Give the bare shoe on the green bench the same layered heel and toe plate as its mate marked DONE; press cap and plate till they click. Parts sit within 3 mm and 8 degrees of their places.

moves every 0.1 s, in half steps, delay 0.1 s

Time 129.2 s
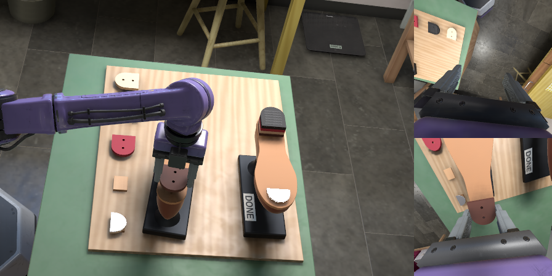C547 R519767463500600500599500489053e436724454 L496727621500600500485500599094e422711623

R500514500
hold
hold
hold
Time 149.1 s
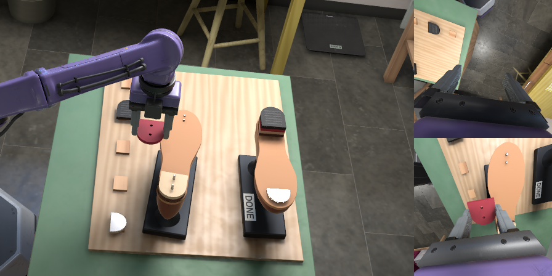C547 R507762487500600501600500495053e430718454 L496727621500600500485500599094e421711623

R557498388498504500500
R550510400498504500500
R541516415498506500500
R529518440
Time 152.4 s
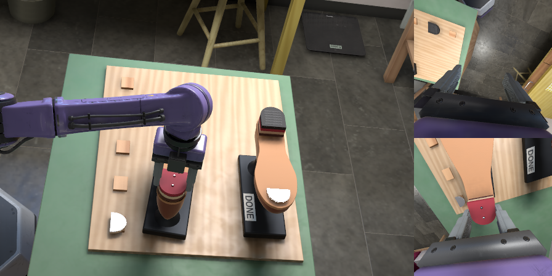C547 R519770463500600500599500488053e436725453 L496727621500600500485500599094e422711623

hold
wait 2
R498490502
R498478504
R495456512500508498500
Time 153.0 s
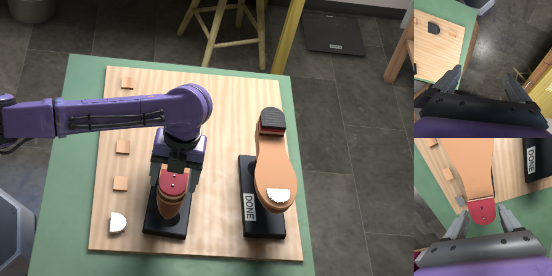C547 R519770463500600500599500488067e436725453 L496727621500600500485500599094e422711623

R492440525500516500500
R484432553500528500500
R473434582500536500506
R465450608500542500500
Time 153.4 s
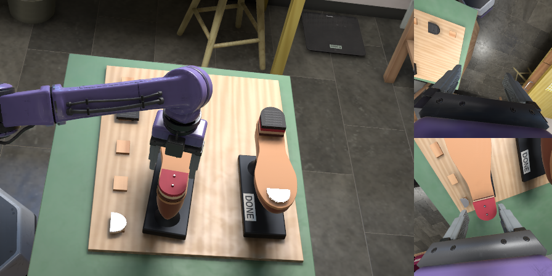C547 R517761468500600500598500479070e436722456 L496727621500600500485500599094e422711623

R460466623500544500500
R458488631500546500500
R457504633500546500500e492480521
R457518633500546500500
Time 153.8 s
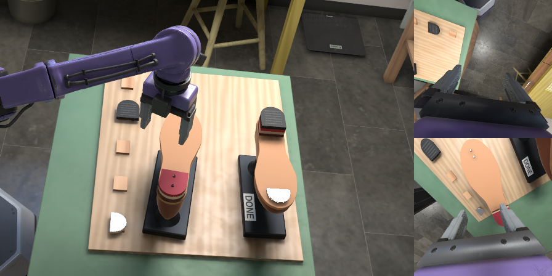C547 R511756487500600500590500457073e434717459 L496727621500600500485500599094e422711623

R458528631500546500500
R458538629502546500500
R458546627502546500500
R460556625502544500500
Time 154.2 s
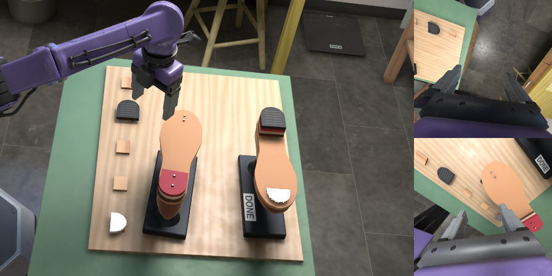C547 R505760507500600499577499436073e434715463 L496727621500600500485500599094e422711623

R462562621502544500500
R463572617502546500500
R465580612502546500500
R466592604502546500500
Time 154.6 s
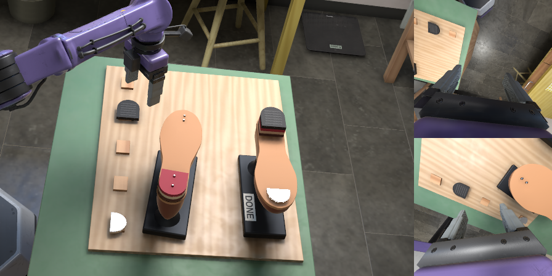C547 R499770526500600499559499419073e438715468 L496727621500600500485500599094e422711623

R471600594502546500500e537516543
R476606580502546500500
R479608567502546500500
R484602547502546500500
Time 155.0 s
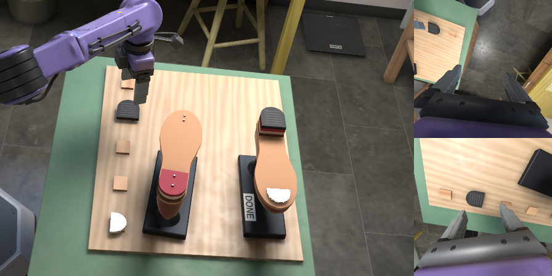C547 R495784540500600499540500408073e443717475 L496727621500600500485500599094e422711623

R490590531502544500500
R495568516500544500500
R497548508500540500500
R500528502500530498500
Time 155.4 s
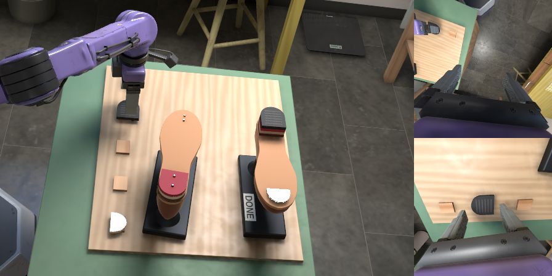C547 R493799546500600500513500401073e448721479 L496727621500600500485500599094e422711623

R500516502500520500500
R500508500
R500504500
hold
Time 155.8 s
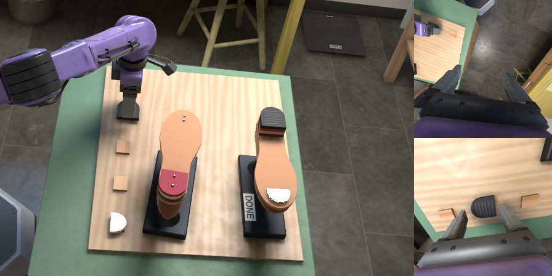C547 R493802546500600500502500400073e449722479 L496727621500600500485500599094e422711623

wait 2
R500504500
R500510500
R500518500
R500520500
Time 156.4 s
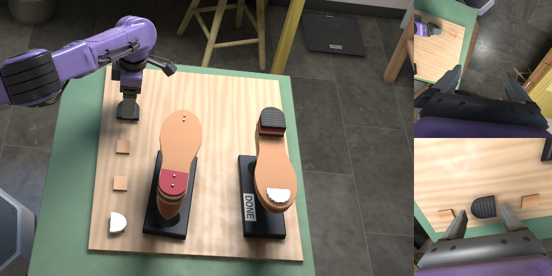C547 R493803546500600500502500400073e449723479 L496727621500600500485500599094e422711623

R500520500
R500520500
R500516500
R500512498
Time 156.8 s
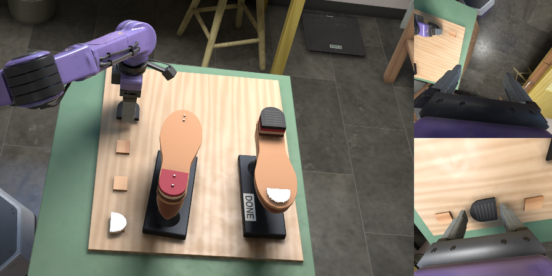C547 R493806546500600500502500400073e450724480 L496727621500600500485500599094e422711623

hold
hold
R500500500
R500500500500500498473
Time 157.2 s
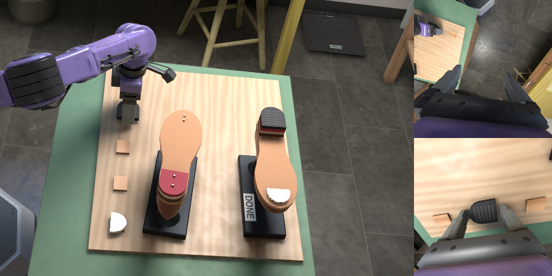C547 R493807546500600500502500400073e451725480 L496727621500600500485500599094e422711623

hold
hold
hold
hold
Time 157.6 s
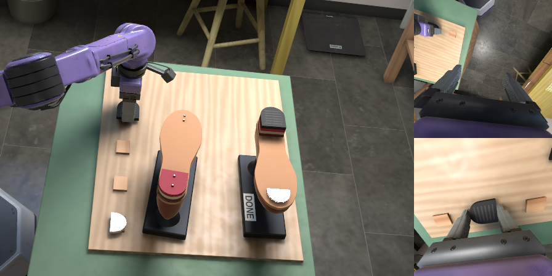C547 R493807546500600500502500400059e451724480 L496727621500600500485500599094e422711623

hold
R500490500
R500478500500502500500
R500454496500508500500
R501434492500518500500
R503418484500534500500
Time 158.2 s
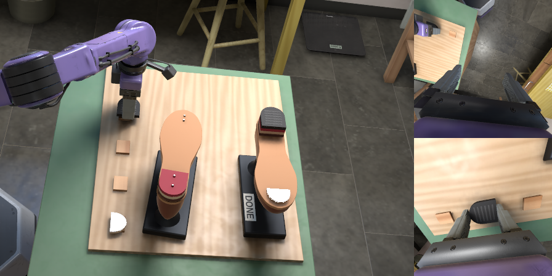C547 R493804546500600500500500400059e450723479 L496727621500600500485500599094e422711623

R506412476500548500500
R511412465500564502500e463464485
R513416457500578502500
R516420447500586502500
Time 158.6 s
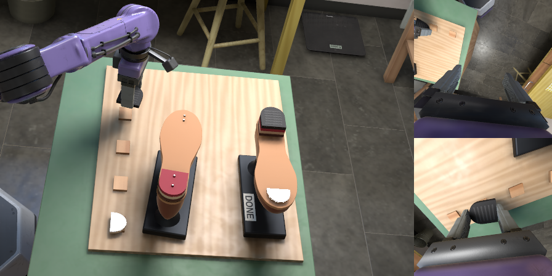C547 R495790542500600500474500404059e445719477 L496727621500600500485500599094e422711623

R519426439500588500500
R519432433500590500500
R522438427500590500500
R524444424500590500500
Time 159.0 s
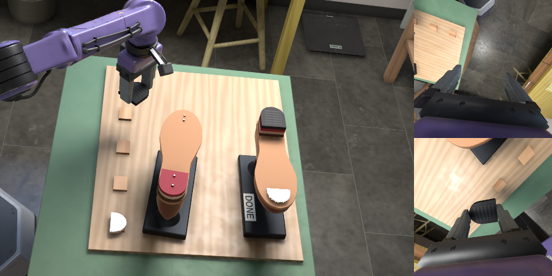C547 R497778532500600501432500427059e439714473 L496727621500600500485500599094e422711623

R524450420500588500500
R525454418498588500500
R525460416498588502500
R527464414498590502500
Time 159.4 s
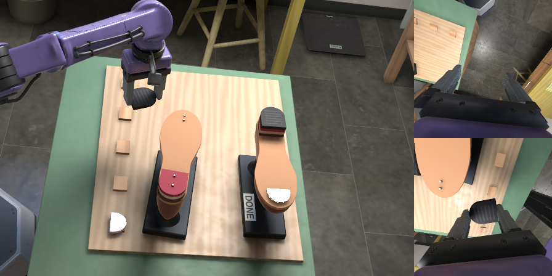C547 R501771520500600501405500468059e435712469 L496727621500600500485500599094e422711623

R527466412500590500500
R529470410500590500500e481492488
R529474410500590500500e485494489
R527478410500590500500
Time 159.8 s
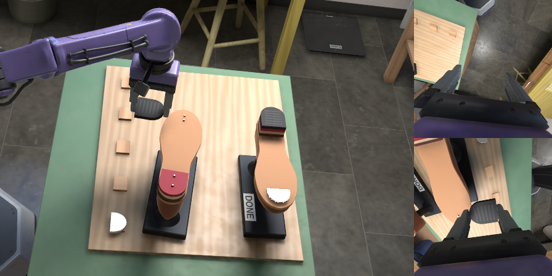C547 R505765506500600501401500516059e432711466 L496727621500600500485500599094e422711623

R527480408498590500500
R527484408498590500500
R527488406498588500500
R529492408500588500500
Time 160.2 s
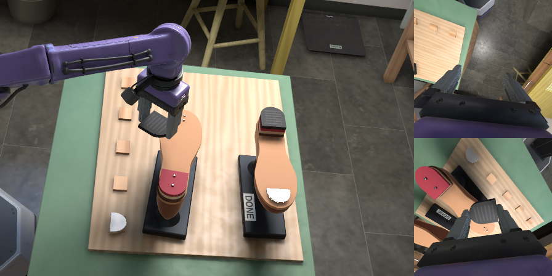C547 R510762492500600500421500561059e430711465 L496727621500600500485500599094e421711623

R529494408500588500500
R529498408500590500500
R529502408498588500500
R527508412498584500500
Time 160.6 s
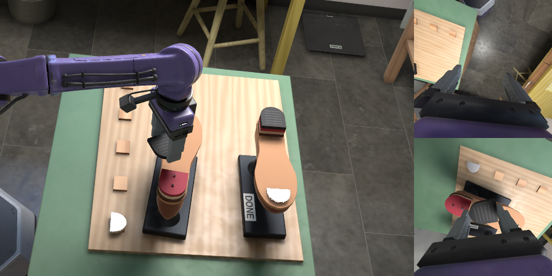C547 R514761477500600501459500591059e431713463 L496727621500600500485500599094e421711623

R522514422500576500500
R517516439500564500500
R511514457500550500500
R508510475498534500500
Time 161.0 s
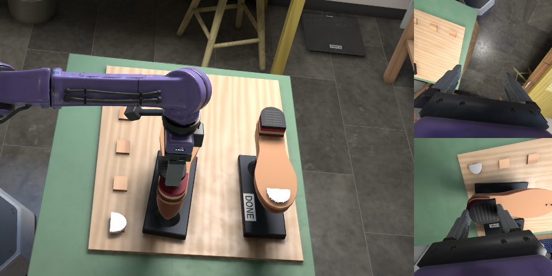C547 R518764465500600501499499600059e434715462 L496727621500600500485500599094e421711623

R505506488498520500500
R502502494
R500500498500504500500
hold
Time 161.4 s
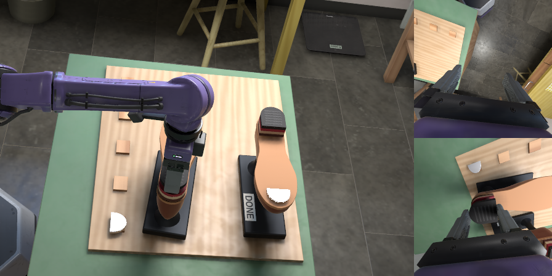C547 R519765463500600500510500599059e435716462 L496727621500600500485500599094e421711623

R500500500
hold
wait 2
R500504502
R500508502
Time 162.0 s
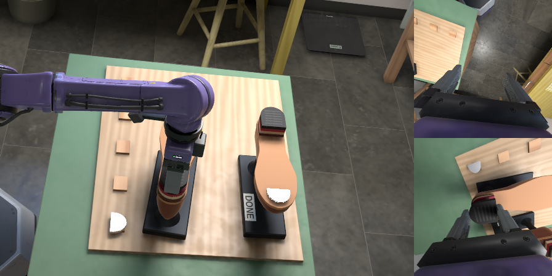C547 R519765462500600500511500599059e435716462 L496727621500600500485500599094e421711623

R500512502
R500512500
R500512500
R500512500
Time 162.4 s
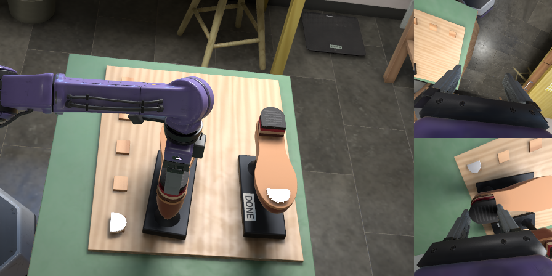C547 R519766463500600500511500599059e435717461 L496727621500600500485500599094e421711623

R500510500
R498508500
hold
hold
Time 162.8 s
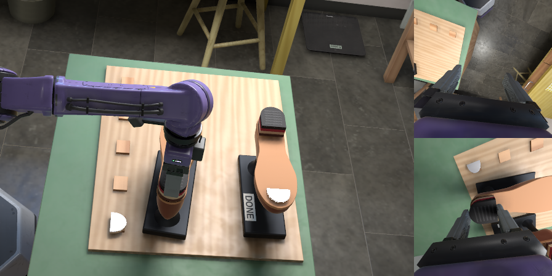C547 R519768463500600500511500599059e435717461 L496727621500600500485500599094e421711623

R500502500
hold
hold
R500504500500500500510
R500502500500500500509
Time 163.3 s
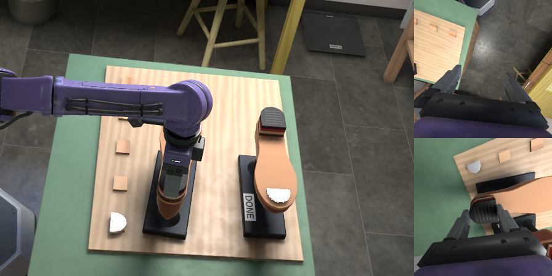C547 R519768463500600500511500599062e435717461 L496727621500600500485500599094e421711623

hold
hold
R500496500
R500490500
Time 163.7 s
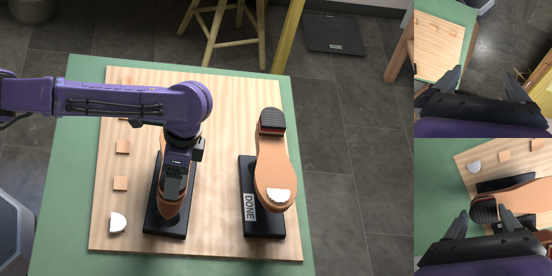C547 R519768463500600500511500599068e435717460 L496727621500600500485500599094e421711623

R500484500
R500480500
R500480500500500500460
R500486500500500500460
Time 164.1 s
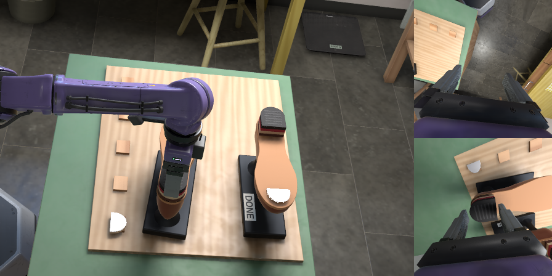C547 R519766463500600500511500599065e435717461 L496727621500600500485500599094e421711623

R500492500500500500460
R500498500500500500472
R500502500
R500508500
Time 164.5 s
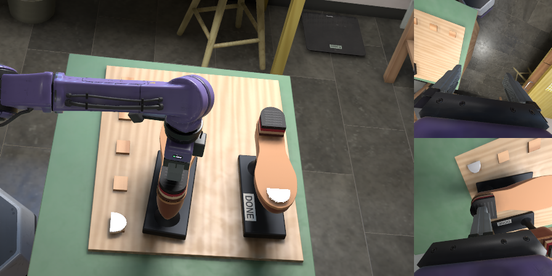C547 R519765463500600500511500599000e435716462 L496727621500600500485500599094e421711623

R500514500
R500520500
R502524500
R504530500
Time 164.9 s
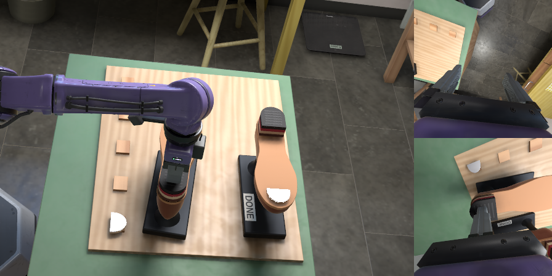C547 R519766463500600500511500599000e435717461 L496727621500600500485500599094e421711623

R506540498
R506546498
R508550499
hold
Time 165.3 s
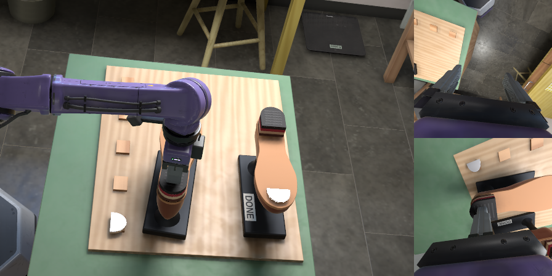C547 R519767463502600500511500599000e435717461 L495726621500600500485500599094e421711623

R508552499
hold
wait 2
R506538498
R504524498
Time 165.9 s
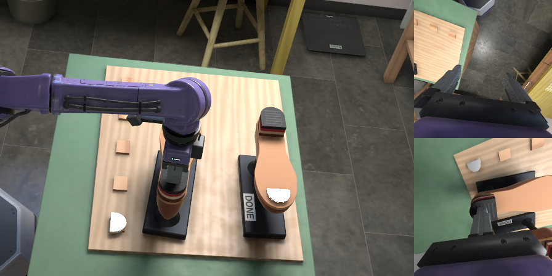C547 R519767463502600499511501599000e436718461 L494726621501600500485500599094e421711623

R502510500
R496494502
R484476501502498502500e480482502
R464462501502496500500
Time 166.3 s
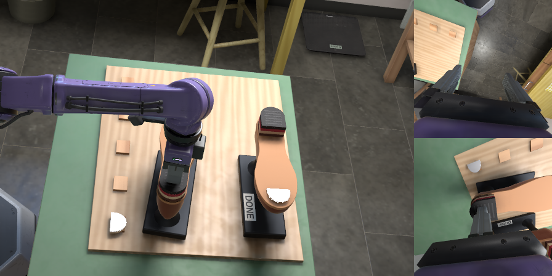C547 R519767463500600500511500599000e435717461 L496727621500600500485500599094e421711623

R432472501500494500500
R408500501500494500500
R408534499500494500500
R424556498
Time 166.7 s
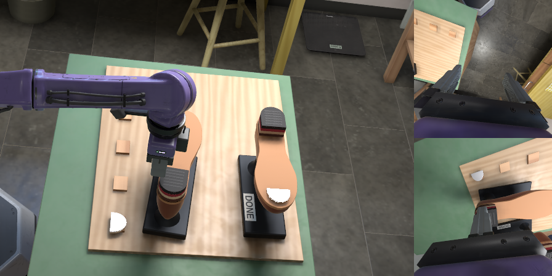C547 R509763463500600500508500600000e427713458 L495727621500600500485500599094e421711623

R438568499500496502540e450544420
R444584502500496502540e468592395
R448600502500494500540e479632382
R454614500500494500523e486644395
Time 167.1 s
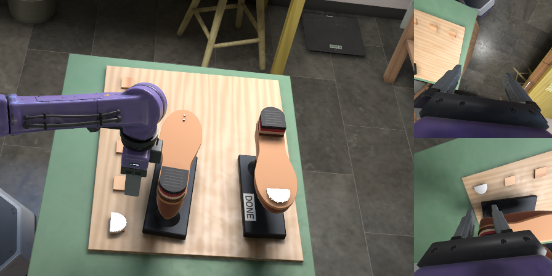C547 R498775463500600500506500600052e417718446 L496727621500600500485500599094e422711623

R466622499500494500500e497656413
R476614502500494500500e503642438
R486598503500494500500e503620458
R492574499e500582476
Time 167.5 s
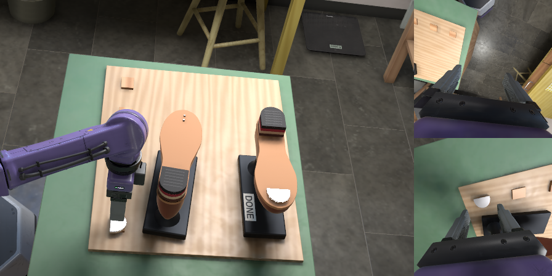C547 R493793463500600500502500600063e416741431 L496727621500600500485500599094e422711623

R494554498500494500500e499550488
R496534498500494500500e500530494
R498520500500494500500e500520496
R500510500500496500500
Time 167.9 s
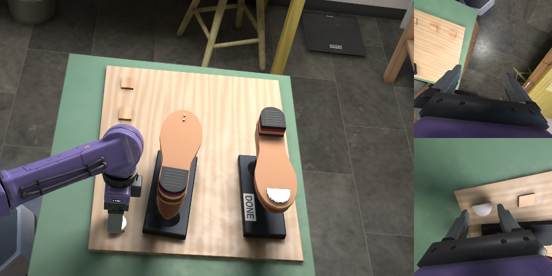C547 R492801463500600500499500600063e416752427 L496727621500600500485500599094e422711623

hold
hold
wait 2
R500506500
R500512500500498500500e500514498
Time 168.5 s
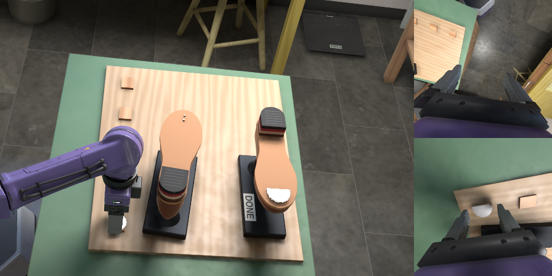C547 R492802463500600500498500600063e416753427 L496727621500600500485500599094e421711623

R500518500
R500522498
R500522498
R500520500
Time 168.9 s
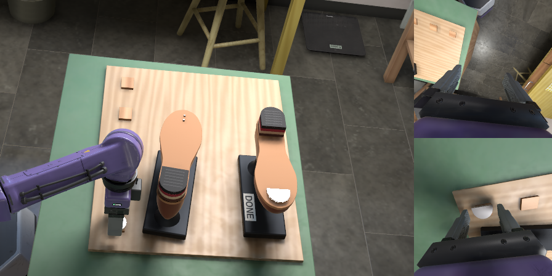C547 R492805463500600500497500600063e416755427 L496727621500600500485500599094e422711623

R500514500
R500510502
hold
hold
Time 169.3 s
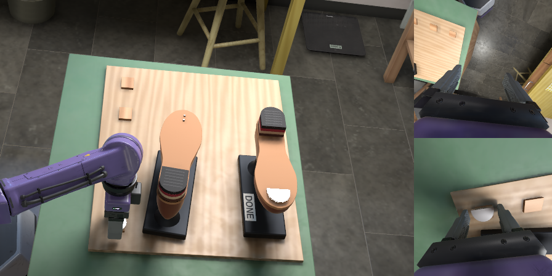C547 R492807462500600500497500600063e416756427 L496727621500600500485500599094e422711623

R498502500
R498500500500500500473
hold
R500500500
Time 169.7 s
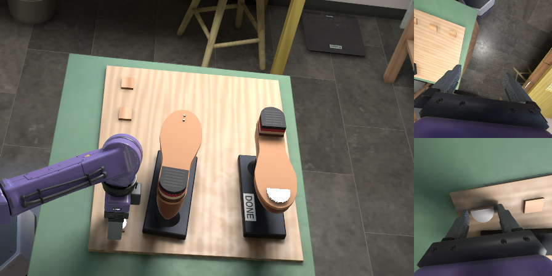C547 R492808463500600500497500600060e416756427 L496727621500600500485500599094e422711623

hold
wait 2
R500490500
R500478500500498500500
R500454500500492500500
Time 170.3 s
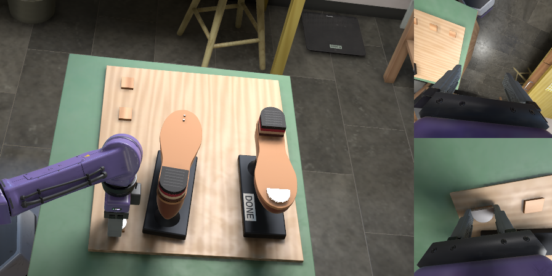C547 R492807462500600500497500600048e416756427 L496727621500600500485500599094e422711623

R500432502500484500500
R502404504500472500500e506472506
R504386506500462500500e515460513
R507372511500454500500
